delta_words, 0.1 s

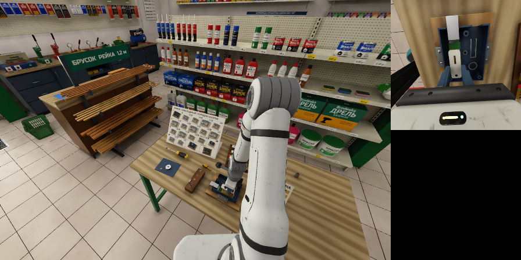R 189 742 395, 0 100 0, 50 0 87, 25. Base. Camera 824, 0 64 77, 100 0 0

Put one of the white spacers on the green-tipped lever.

R down 3 tipaway 0 close 4 B500500500
